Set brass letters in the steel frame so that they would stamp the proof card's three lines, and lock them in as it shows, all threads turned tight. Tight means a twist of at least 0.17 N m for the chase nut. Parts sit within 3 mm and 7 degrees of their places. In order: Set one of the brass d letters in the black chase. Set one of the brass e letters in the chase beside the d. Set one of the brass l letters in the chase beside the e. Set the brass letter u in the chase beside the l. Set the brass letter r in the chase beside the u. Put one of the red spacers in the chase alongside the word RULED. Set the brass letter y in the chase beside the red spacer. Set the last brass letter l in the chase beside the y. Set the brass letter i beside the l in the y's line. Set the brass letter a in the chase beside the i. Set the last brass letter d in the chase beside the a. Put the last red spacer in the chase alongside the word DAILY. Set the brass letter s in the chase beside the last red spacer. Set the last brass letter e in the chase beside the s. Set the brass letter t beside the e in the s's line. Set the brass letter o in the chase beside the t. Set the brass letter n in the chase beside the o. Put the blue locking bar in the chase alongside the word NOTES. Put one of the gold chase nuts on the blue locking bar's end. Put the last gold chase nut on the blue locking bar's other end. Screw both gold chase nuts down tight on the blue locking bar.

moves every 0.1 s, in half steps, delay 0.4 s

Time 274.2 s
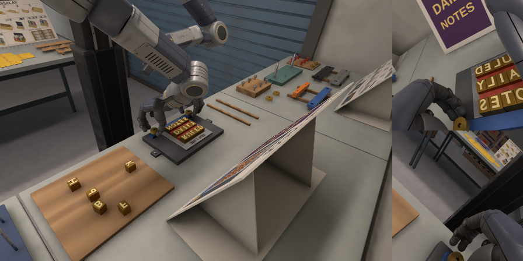C536 R473601391493600505416491553030t515524624i524569625m507570625r490541566l478540559e454503348 L499601421508600496408509537030t515476625i524431626m506430625r490460566l479461559e521553491

R498500501500510500500t500510500i500490500m500489500 L498500501500510500500t500488500i500512500m500511500
R498498501500526500500t500511500i500489500m500488500 L498500501500524500500i500512500m500512500
R496498502500544500500t500501500i499497500m500500499 L500500500499542498500t500496499i499503499m500501499
R495500503500574500500t501503498i499504499m499501498r500500499l501500499 L501500502499574498500t501491497i498501498m500501498r500500498l500500498
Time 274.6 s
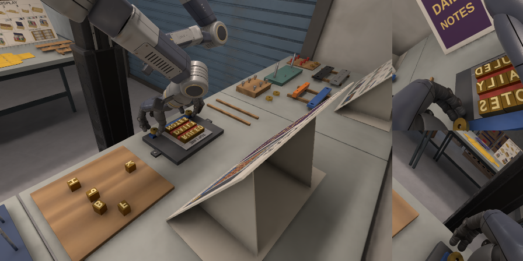C536 R473601391493600504416491554030t515524624i524569625m507570625r490541566l478540559e453503348 L499601420508600497408508537030t515476625i524431626m506430625r490460566l479461559e521553491

R495500503500598500500t501508497i499503499m499498497r500500497l501500498 L501500502500600500500t501487495i498501498m500502497r500500497l501500497
R496500502500606500500t501510497i499500499l501500497 L502498504500606500500t500488496
R496498502500604500500m500497499r500500497 L504498503500602500500t498487496i500504499m499505498r500500497l501499498e570362511
R497498504499602498500t501508498i500497500m500495499r500500497l500500498 L504498500500602500500t496488497r500500497l500500498e546378505
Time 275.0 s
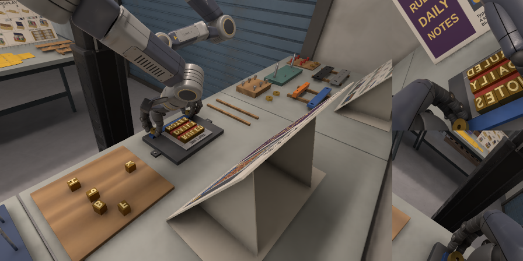C536 R473601391494600506433492573021t515527625i524561625m507564626r490541566l478540559e449503344 L499601420507600494420509559019t515471625i524439626m506436626r490460566l479461559e528547492

R495498504499602498500r500500497l500500498 L506496499498604501500m500505499l500500498
R497498504500602500500m500494498r500500497l500500498 L506496499498602501500t495489497r500500497l500500498
R496498502500600500500t501508499i500498500m500493498r500500497l500501498 L507498497500598500500l500499498
R499498503500590500500l500501498 L506498495500592500500r500499497l500499498
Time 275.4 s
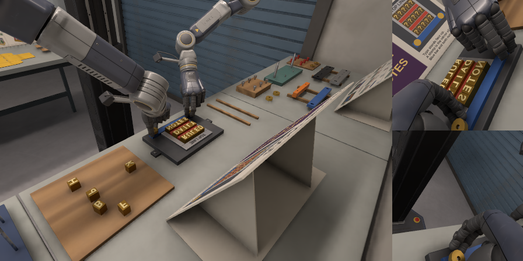C536 R473601391500600508504492600018t515531623i523562624m506564625r490540562l479540556e427503335 L499601421501600492485508598016t518469624i523439625m506437624r490460562l479460556e548519494

R499498503499568498500m499492497r500501498l500501498e493496499 L506498495498570501500
R498498501499548498500t501508498i500497499m499490497r500501498l500501498 L505498496498548501500
R497500499498538501500t501507498i500498499m499491497e472526502 L504498494499538498500t495489496i500503499r499499499l500499499
R497500499498536501500t500505499m500491497r500501499 L504498494499536498500
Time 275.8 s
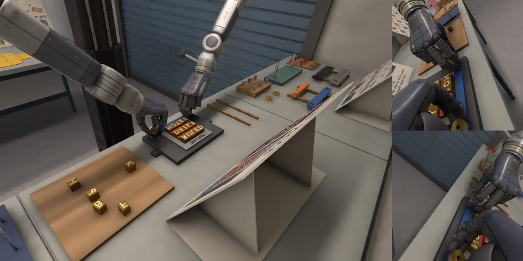C536 R473601391505600507571492570016t515532624i523560625m507565625r490540559l478540554e412499332 L499601421495600494556508583016t518469624i524439625m506437625r490460559l479460553e553499487

R497498499500536500500t500506498 L504498494497536499500
R497498499499538498500t500508498i499497499m500489496r499502499 L501498493498538501500t495490497m500506498r500499499l500500499e497508475
R498500501497560499500 L500498491500560500500
R498500501498588501500 L500498491499588498500e486520429
